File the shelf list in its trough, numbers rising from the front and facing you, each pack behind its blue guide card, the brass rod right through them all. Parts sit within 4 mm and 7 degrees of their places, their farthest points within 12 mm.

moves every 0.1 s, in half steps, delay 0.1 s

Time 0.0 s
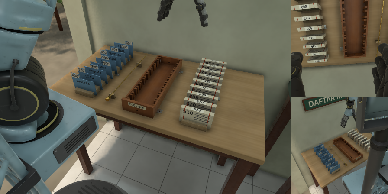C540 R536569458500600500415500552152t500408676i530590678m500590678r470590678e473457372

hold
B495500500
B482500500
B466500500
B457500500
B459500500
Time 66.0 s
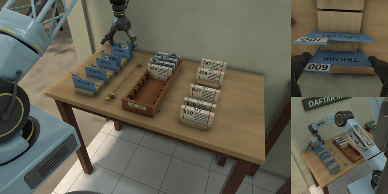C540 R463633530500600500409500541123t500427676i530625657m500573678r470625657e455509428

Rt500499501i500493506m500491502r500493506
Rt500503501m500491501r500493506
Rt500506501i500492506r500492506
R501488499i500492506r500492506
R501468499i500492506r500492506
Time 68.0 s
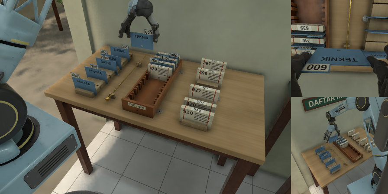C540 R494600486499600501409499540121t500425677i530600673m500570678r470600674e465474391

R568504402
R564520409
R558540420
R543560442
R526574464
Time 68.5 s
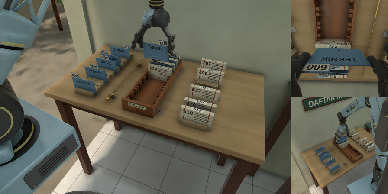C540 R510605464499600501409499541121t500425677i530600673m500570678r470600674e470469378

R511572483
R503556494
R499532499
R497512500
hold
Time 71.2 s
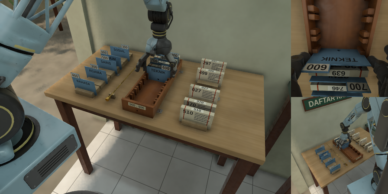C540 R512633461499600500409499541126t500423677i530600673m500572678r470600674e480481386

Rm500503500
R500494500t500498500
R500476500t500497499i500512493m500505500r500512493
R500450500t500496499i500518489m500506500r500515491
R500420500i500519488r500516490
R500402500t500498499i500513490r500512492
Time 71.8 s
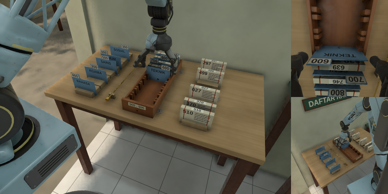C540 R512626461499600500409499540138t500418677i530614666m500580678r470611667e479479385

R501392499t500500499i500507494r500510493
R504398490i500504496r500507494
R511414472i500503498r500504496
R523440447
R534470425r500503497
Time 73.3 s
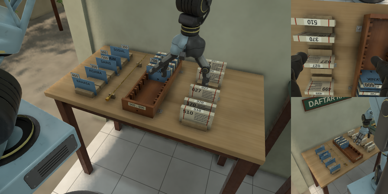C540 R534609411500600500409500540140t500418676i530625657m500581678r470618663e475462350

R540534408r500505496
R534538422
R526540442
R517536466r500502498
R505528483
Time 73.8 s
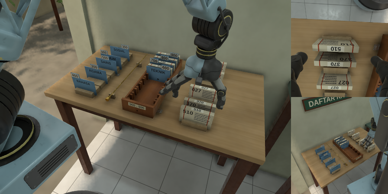C540 R544619389500600500409499540140t500418676i530624657m500581678r470623659e482464342

R501514496
hold
hold
hold
R500514500
R500528500
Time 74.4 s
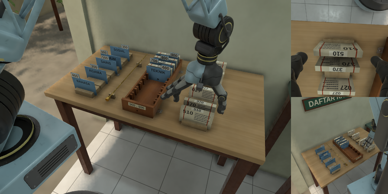C540 R545622387500600500409500540140t500418676i530624657m500581678r470623659e484466342

R500542500
R501544499t500502500r500502498
R500536497t500505500m500496499
R500526500t500508500m500492500
R499512501t500510500m500490500
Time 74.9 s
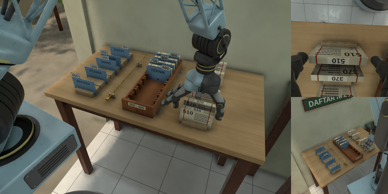C540 R545631387500600500409500541137t500420676i530624657m500580678r470622659e489470344

Rt500500501m500498501
Rt500501501i500497502m500495501r500501499
Rt500504502i500493506m500490502r500497503
Rt500510501i500493506m500484501r500493506
Rt500511501i500492506m500486501r500491507
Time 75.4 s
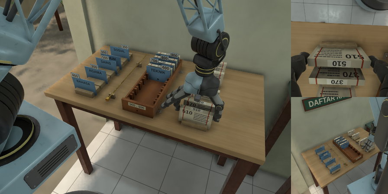C540 R545633387500600500409500541123t500424677i530621660m500570679r470621661e490471345

Ri500492506m500486501r500491506
R500490500t500510501i500492506m500486501r500493505
R500472500i500492505r500494504
R500444500i500492505m500485501r500492505
R500418500i500493504r500495503
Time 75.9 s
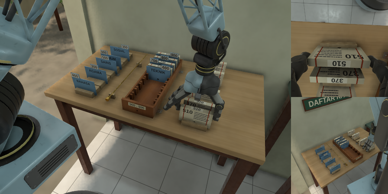C540 R545632387500600500409500541119t500427677i530611668m500569679r470610669e489470344

R496404507i500492504r500496502
R490408519r500497501
R478426543i500494503r500497501
R468448567i500494503r500496502
R457470587r500495502
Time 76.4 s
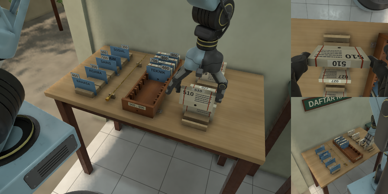C540 R542610391500600500409500541118t500427677i530599674m500569679r470601673e476461341

R452492595
R450506597r500496502
R449512598
R449512598501500501500
R449510598
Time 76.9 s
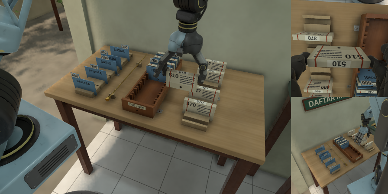C540 R531607414500600500409500541119t500427676i530595677m500569679r470596676e473461351

R450510600
R449512598
R449512598
R449516595
R456522588
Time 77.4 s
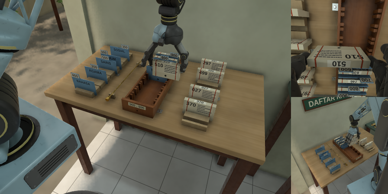C540 R518610439499600500409499541119t500427677i530595677m500569679r470595676e473465365

R463532573501500501500
R474534550
R486534526
R496524510
hold
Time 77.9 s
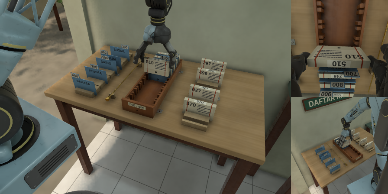C540 R509618456499600500409499541119t500427677i530595677m500569679r470595676e475471377

hold
hold
hold
R501504499
R501506499
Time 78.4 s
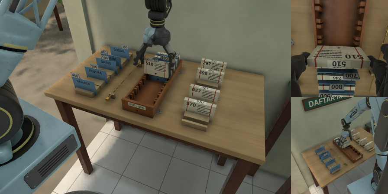C540 R509620456499600500409499541119t500427677i530595677m500569679r470595676e475472378

R501508499
R501508499
R500512500
R500516500
R500522500
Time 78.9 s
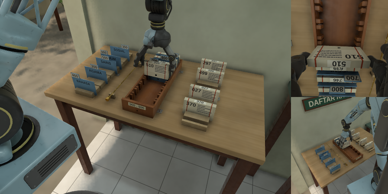C540 R510622455499600500409499541119t500427677i530595677m500569679r470595676e476473379

R500528500
R500532500
R500532500
R499526499
R499522499t500507501m500490501
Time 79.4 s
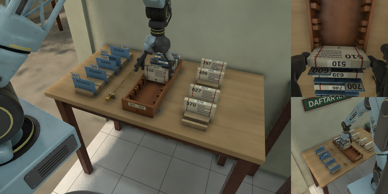C540 R510629456499600500409499541119t500427677i530595677m500569679r470595676e479477382

R500514500t500502500m500496500
R500508500t500499500m500501500
R500502500
Rt500499500
Rm500500501
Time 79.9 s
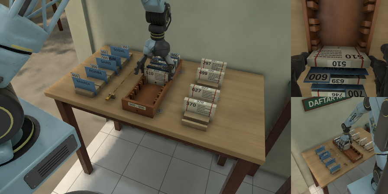C540 R509633455499600500409499541123t500425676i530595677m500571679r470595676e480478383

Rt500497501m500502501
Rt500496501m500503500
R500496500t500497501
R500478500t500497500i500515492m500506499r500514492
R494458503t500497499i500519489m500506499r500520488
R475434512i500519489r500520487
R452426520i500516489m500503499r500515489
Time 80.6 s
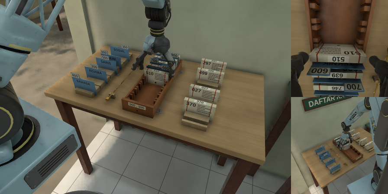C540 R509627456499600501409499541135t500419677i530609669m500578679r470609668e478476381

R425434533i500512491r500511492
R409456539t500499500
R400476545i500504496r500504496
R396484546i500503497r500502498
R396488546i500503497
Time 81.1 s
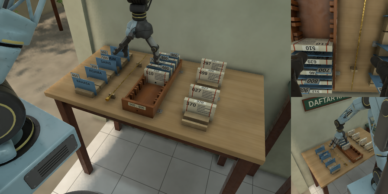C540 R491615464499600501409499541139t500418676i530622660m500580678r470623659e466469381

R396488546i500505496
R396488547500500500500
R396488547i500503497
R396490547
R400496545500498500500
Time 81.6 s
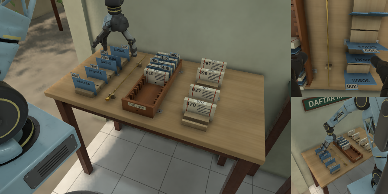C540 R462612477500600500409500541139t500418676i530625657m500580678r470625656e454467388

R409506539
R424514532500500500500
R452522520
R476524510
R493516504
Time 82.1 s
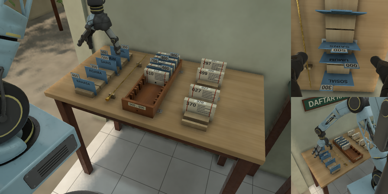C540 R443615485500600500409500541139t500418676i530625657m500580678r470625656e446470397

hold
hold
hold
R501502499
R500514497
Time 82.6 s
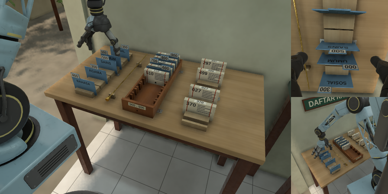C540 R443616485500600500409500541139t500418676i530625657m500580678r470625656e446471398

R503530497
R501544499
R501552499
R501552499
R501550499t500501499m500498500
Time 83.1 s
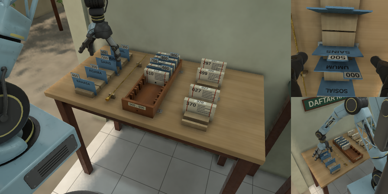C540 R443625485500600500409500541139t500418676i530625657m500580678r470625656e447474402

R500538500t500505499m500494500
R499528499t500508500m500491500
Rt500510500m500495500
R500504500t500507500m500495500
Rt500501500m500496500
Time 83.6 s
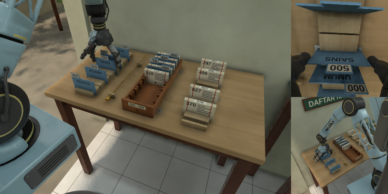C540 R443633485500600500409500541123t500426676i530625657m500573678r470625656e448478407

Rt500496501i500499501m500495501r500499501
Rt500500501i500494505m500491501r500494505
Ri500493506r500493506
Rt500507501i500492506m500492501r500493506
R501490499i500492506r500492506
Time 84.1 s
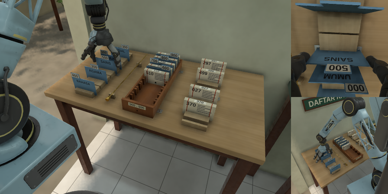C540 R443633485500600500409500541122t500424676i530619661m500569678r470620661e448478407

R501470499t500507501i500492506r500492506
R504444499i500492505m500492501r500492506
R507422496i500492505r500492505
R522416488t500505501i500492505r500493504
R545424477i500493504r500495503
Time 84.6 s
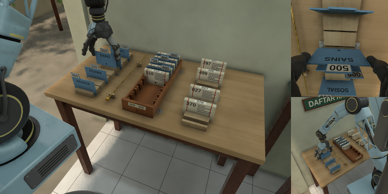C540 R444621484500600500409500540121t500425676i530607669m500570678r470608670e447473401

R569444464i500494504r500495503
R586464452r500495503
R597482446
R601492445
R600498446
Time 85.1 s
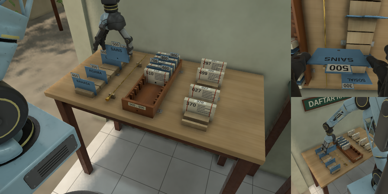C540 R461610475500600500409500540121t500425676i530601674m500569678r470601673e452466387

R600498446
R603496446
R603496446
R600502446
R598508445500500500500
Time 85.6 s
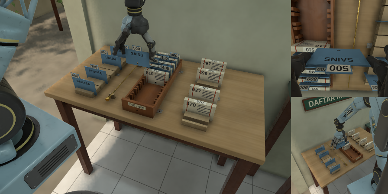C540 R487609461499600500409499540121t500425676i530601674m500569678r470601674e462464377

R589522452
R572536461
R546544475
R521540487
R507526496
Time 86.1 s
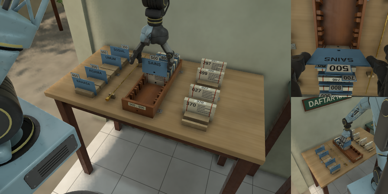C540 R507617450499600500409499540121t500425676i530600674m500569678r470601674e472468373

hold
hold
R500500500500500500500
R500500500
hold
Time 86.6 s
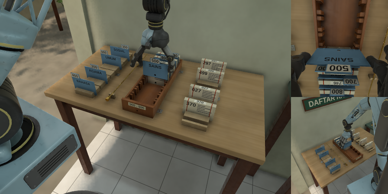C540 R507619450499600500409499540121t500425676i530600674m500569678r470601674e473469375

R500504500
R499510501
R499514501
R500512500
R500512500
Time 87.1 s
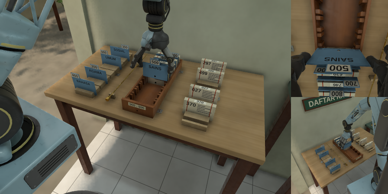C540 R507621450499600500409499540121t500425676i530600674m500569678r470601674e474470375

R500514500
R499522501
R500528500
R500534500
R500532500
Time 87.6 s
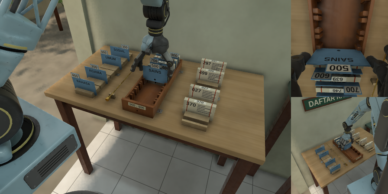C540 R507627450499600500409499540121t500425676i530600674m500569678r470601674e476473378

R499528499
R500522500t500504501m500494501
R500514500t500501500m500498500
R500508500t500499500m500501500
hold
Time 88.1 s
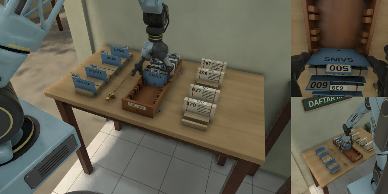C540 R507633450499600500409499540122t500425676i530600674m500570678r470601674e478476381

Rt500499500m500501500
Rt500499500m500501500
R500500500t500497501m500503500
Rt500496501m500504500
Rt500495500i500510494m500506500r500510494
R500486500t500495500i500515490m500507500r500516490
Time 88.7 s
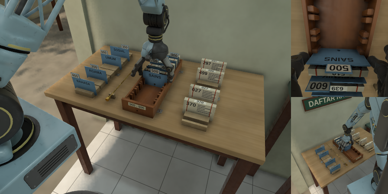C540 R507633450499600500409499540129t500421677i530600674m500573678r470601674e478476381

R500466500t500496499i500519487r500516489
R500434500t500498500i500515489r500513490
R501406499t500500499i500510492r500509492
R506392500t500501500r500507494
R516392501
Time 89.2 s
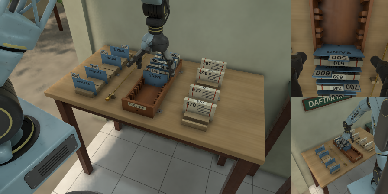C540 R507621450499600501408499540141t500416676i530622660m500580678r470620660e474470375

R540414502t500501500
R571440505i500501499
R599474504e533522504
R613502507e550538515
R616520507e562548519
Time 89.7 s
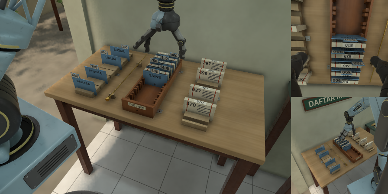C540 R520602451499600501408499540139t500418676i530624657m500580678r470624657e473467369

R617524506e567554518
R619526504500500497500e564558518
R616526507
R616530507
R615534506
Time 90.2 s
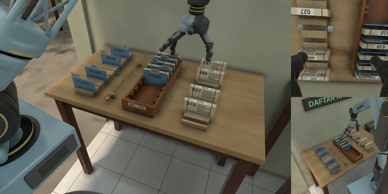C540 R550607453499600500408499540139t500418676i530624657m500580678r470624657e490481373

R602542504
R582552505
R555552504500500497500
R528546502
R509528503
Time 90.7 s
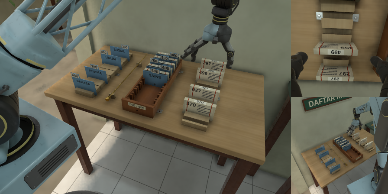C540 R573618454499600500409499540139t500418676i530624657m500580678r470624657e503499378

hold
hold
R499500499
hold
R500504500
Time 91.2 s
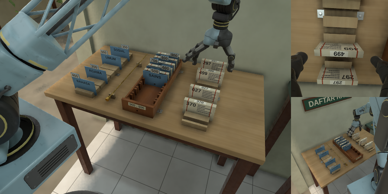C540 R574622454500600500408500540139t500418676i530624657m500580678r470624657e504501379

R499514501
R499530501
R499540501
R500544500t500501500m500498500
R500536500t500505500m500495500
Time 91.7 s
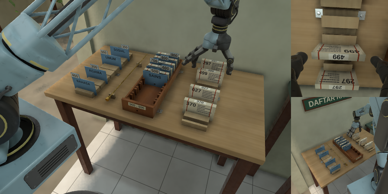C540 R574626455500600500408500540139t500418676i530624657m500580678r470624657e506503380

R499526499t500508500m500492500
Rt500510500m500496500
Rt500501500i500499501m500496501r500499501
R500500500t500503501i500494505m500491502r500495505
Rt500507502i500493506m500484502r500493506
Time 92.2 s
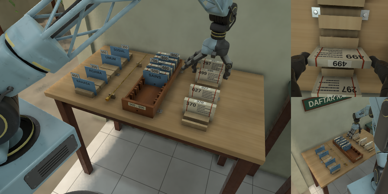C540 R574633455500600500408500540125t500426676i530624657m500574678r470624657e507506381

Ri500492506m500485501r500492506
Rt500510501i500492506m500486501r500492506
Rt500510501i500492506r500492506
R500486500t500510500i500492505m500486500r500492505
R500466500i500492505r500492505
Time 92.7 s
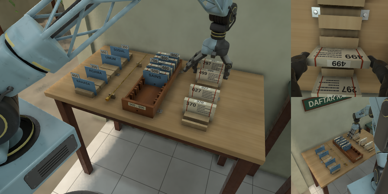C540 R574633455500600500408500540119t500426677i530613666m500569679r470613666e507506381

R494434500i500492505m500485501r500492505
R486408497t500509501i500492505r500492505
R463398495i500492505r500492505
R436406491
R412426490
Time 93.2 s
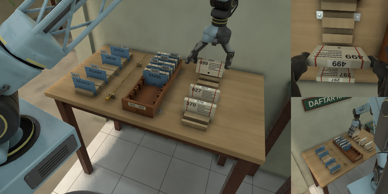C540 R571616454500600500408500540119t500427676i530601674m500569679r470601674e501496377

R397444489
R388458486500500503500r500500499
R387462484
R387464484
R385466486r500497501
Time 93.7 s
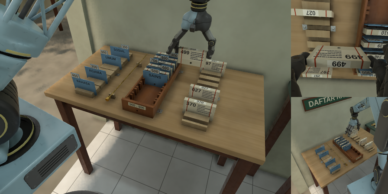C540 R546602451500600501409500540119t500427676i530598675m500568679r470598675e485476370

R382468486
R384470487
R390482487
R399504488
R424538490
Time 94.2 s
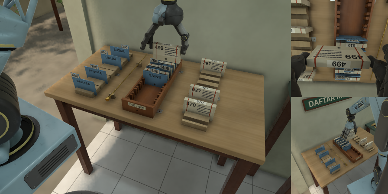C540 R517595447500600501409500540119t500427676i530598675m500568679r470595676e467462364

R450568494500500503500
R476588496
R490592499
R499578499
R500556500
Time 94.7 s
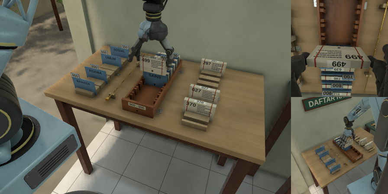C540 R505612445499600500409499541119t500427676i530598675m500568679r470595676e468464369

R500530500
hold
hold
R501498499
hold
